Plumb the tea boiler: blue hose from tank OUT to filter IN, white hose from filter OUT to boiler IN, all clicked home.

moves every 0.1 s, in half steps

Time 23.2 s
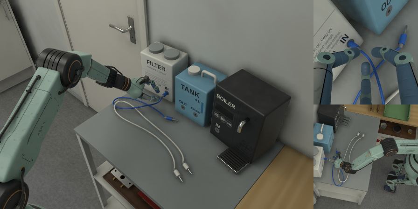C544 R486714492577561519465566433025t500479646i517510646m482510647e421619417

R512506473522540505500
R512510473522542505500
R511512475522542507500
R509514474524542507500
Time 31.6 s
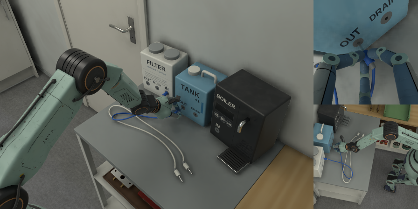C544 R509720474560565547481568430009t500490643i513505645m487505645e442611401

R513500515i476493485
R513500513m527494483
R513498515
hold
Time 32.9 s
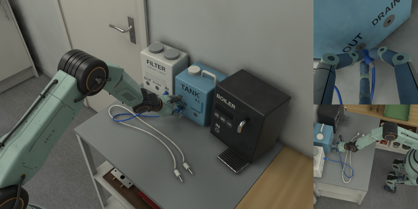C544 R510720475560564547476571434014t500488644i514507645m484506646e442612401

R487500483512512509500
R492500492m502500499
R498500498i499499500
hold
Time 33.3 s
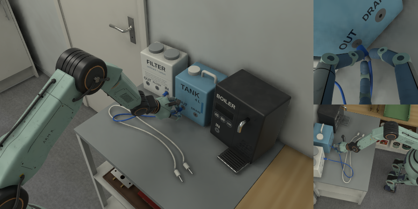C544 R508720473560564547470573439013t500488643i514507645m485507645e442610401

hold
Rt500499503i498500502m503500501
hold
Rt500498502i497500501m503500501
Rt500496501i496498500m505499500
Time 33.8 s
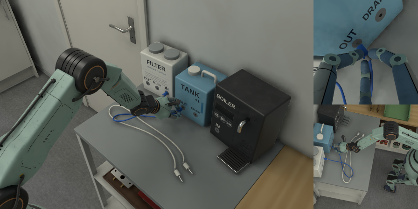C544 R508720473560564547470573439012t500487646i512507647m486507647e441610401

Rt500501500i498499499m502500499
Rt500505498i494496496m507497496
Rt500507498i493496496m508497496
Rt500505498
Rm507497497
R502500500
hold
R504500502
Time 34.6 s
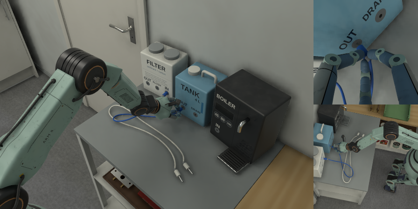C544 R508720473560564547470573439008t500489646i510506646m488506646e442610401

R506500506
R506500506
R508500508498500498500
R505502512487500483500
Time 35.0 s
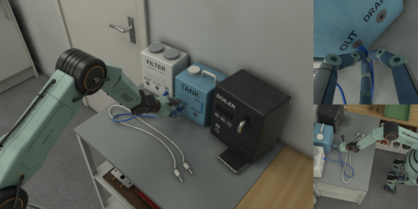C544 R509720473562564546471573438008t500490645i510508646m488507646e442611401

R505502514474500471500
R505504514466500464500
R505506514464500462500
R505508514462500460500
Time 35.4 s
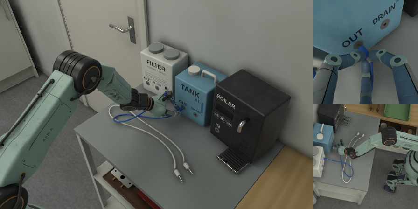C544 R508720474575557533486563423008t500491645i510509646m488507646e437616407

R507508514462500462500
R509508515464500462500
R509510515464498460500
R509510513464498460500
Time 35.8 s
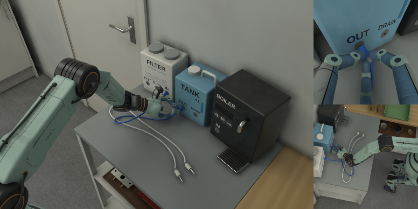C544 R508720476591538518502538408008t500491645i510510646m489507646e432627415

R511510513470500466500
R513504511494500492500
R516500509521498519500
R518496507534498534500i493492496
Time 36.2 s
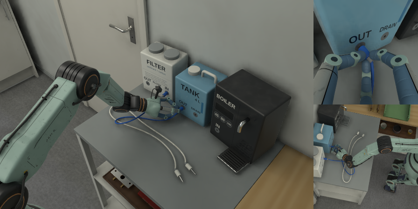C544 R509720476591538518501540408008t500491644i511510646m489508645e432630416

R518496507536498536500
R518498507536498538500
R518498507536498538500
R520498507538498538500
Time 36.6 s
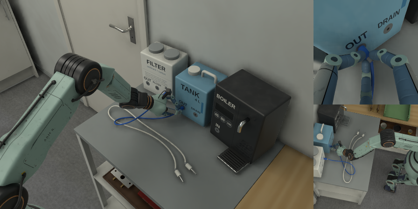C544 R510720476577555531488561421008t500491644i511509646m489508645e436619410

R518498507536498534500
R514500507523500523500
hold
hold
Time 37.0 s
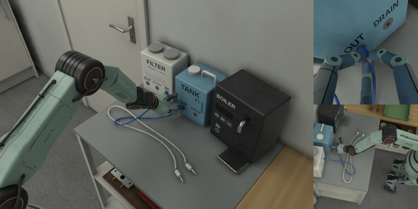C544 R510720476569561538479568430008t500491644i510509646m489508646e439615405

R504504502
R496504494
R492504492
R492502492
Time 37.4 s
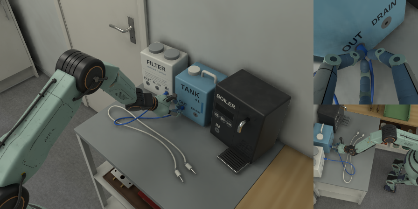C544 R510720475570561539479569430007t500489646i510505646m489504646e439614405

hold
R494500496
hold
hold
R496500496
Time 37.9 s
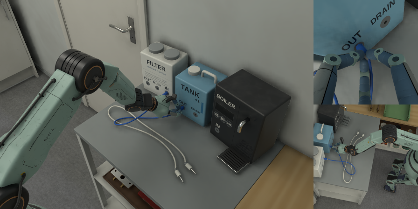C544 R509720475570560539479569430006t500489646i510503645m489503646e439614405

R494500494t500501499i497501498m503502498
R490498491t500495500i504504500m498505500
R488496491t500491501i508507502m494507501
R488492493t500491501i509507502m494508501
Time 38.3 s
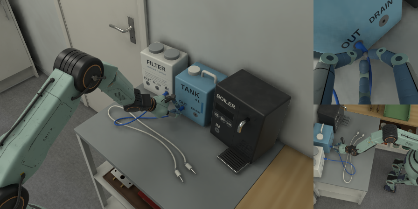C544 R508719474569560539479569430016t500483646i514508646m485505645e439612404

R488490493t500495501m494508502
R482484491m496507501
R477480489i501500500m497506501
R475476487m500501500
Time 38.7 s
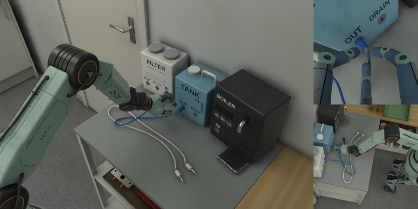C544 R504716472569561539479568430027t500479647i518510646m481513647e436608403

R477478487m501498500
R484486491
Rm501498500
hold
hold
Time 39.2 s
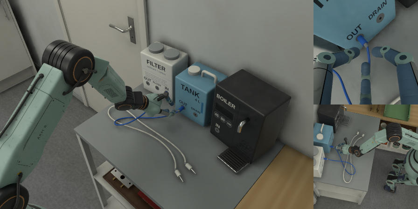C544 R501713470569561539479568430026t500479647i518510646m482510647e434604401

R505502488504512500500
R507502474508524500500
R510500464510534501500
R512498457510542503500
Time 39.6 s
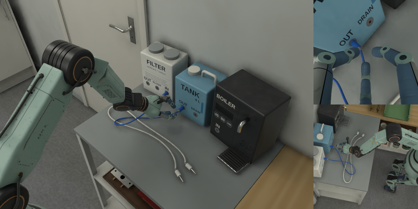C544 R503713465574559531468572438025t500479647i518510646m482510647e434605402

R513500451512548503500
R513500449512550503500
R513500449512550503500
R513500449512550501500
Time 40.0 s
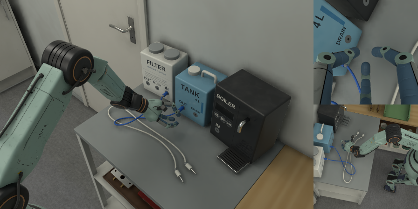C544 R506713453580559508448576460025t500479647i518510646m482510647e433605403

R513500447512550501500
R513500447514552503500
R511500449514552503500
R511500451512550503500
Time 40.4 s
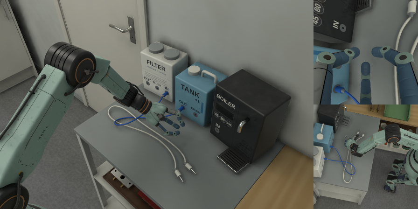C544 R509713441577561484437577491025t500479647i518510646m482510647e435607403

R511502451512550503500
R511504451512550503500
R511508453512550503500
R508512456512550503500
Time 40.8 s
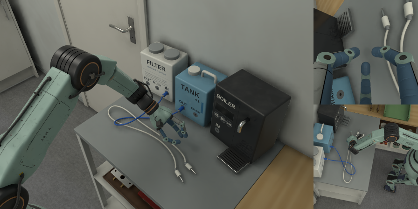C544 R510714431568565465437576518025t500479647i518510646m482510647e438610403

R508518458512552503500
R508520462512550503500
R508522464512546503500
R508520468512542503500
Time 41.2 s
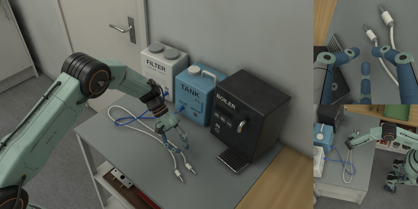C544 R512718421548571448450571550025t500479647i518510646m482510647e444615402

R505518474508534502500
R503512482506526502500
R503508490504514502500
hold
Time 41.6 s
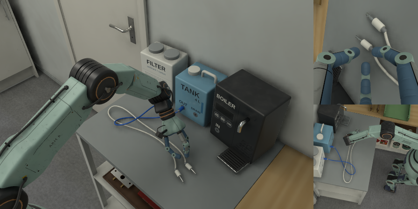C544 R512722416536574443460567563025t500479647i518510646m482510647e448619401

R500500500
hold
R500502498
R507510488502494500500
R515518477504488502500
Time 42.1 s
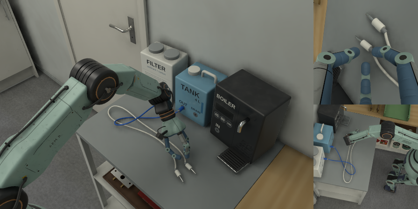C544 R513723415537575444459567562025t500479647i518510646m482510647e448619400

R518522471506486504500
R518524471504488502500
R511524479502492502500
R507524488
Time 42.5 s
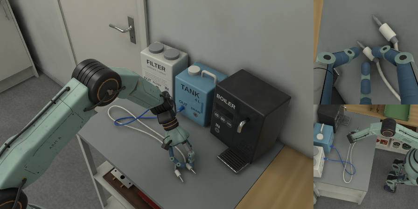C544 R516727410539577449453564561025t500479647i518510646m482510647e451617397

R504520494
R502514498
R500508500
Ri500503501m499503501
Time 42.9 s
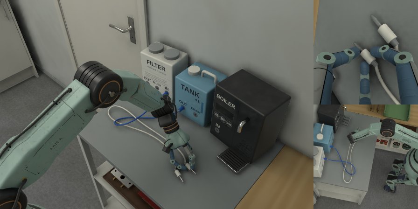C544 R517730409539577450452564560023t500479647i518507645m483507646e452619397

hold
Ri500505502m499505502
Rt500505500i497502502m503502502
R500506498i496501501m504501501
R500508498t500505500i496500501m504500501
R502508500t500503499i496500499m504500499
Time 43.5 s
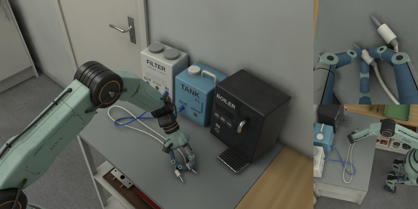C544 R517730409539577450452564560016t500483647i515506646m486505646e452619397

R502508500t500508496i490498496m510497496
Rt500513493i485495492m515495492
Ri484495492m515495492
Ri485495492
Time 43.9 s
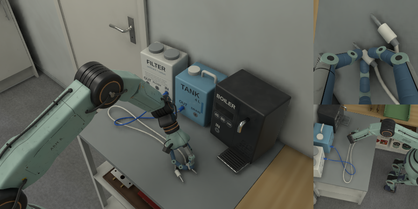C544 R517731409539577450452564560013t500485646i514505645m487505645e452620397

Rm514494492
hold
hold
R500498500
R500490500
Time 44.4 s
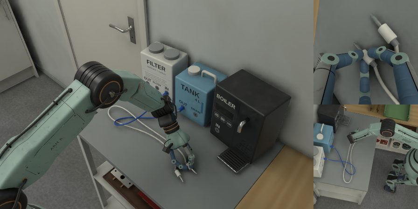C544 R517730409539577450452564560010t500488644i514505645m487505645e452619397

R500484500
R500478500t500505497i484495491m515494491
R500470500m516494491
R500460500t500505498
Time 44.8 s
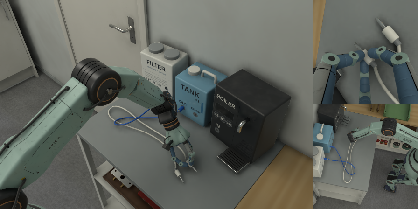C544 R517725409539577450452564560010t500489644i513505645m487505645e451616396

R500458500
R498464500m516495491
R500478500
Ri483496491
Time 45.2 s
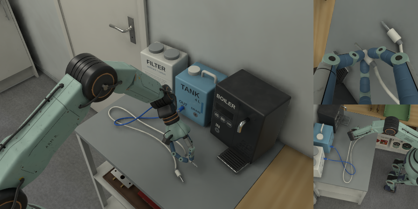C544 R517718409539577450452564560010t500489644i513505645m487505645e449611394

hold
Rt500504498m517495491
hold
Rm517495490
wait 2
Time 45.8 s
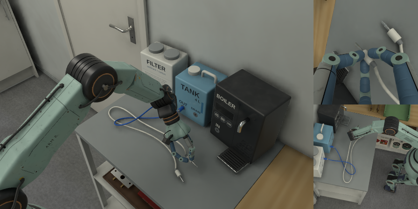C544 R517718409539577450452564560010t500489644i513505645m487505645e449611394

Ri482496491
Rm518495490
hold
R502500506496490498500
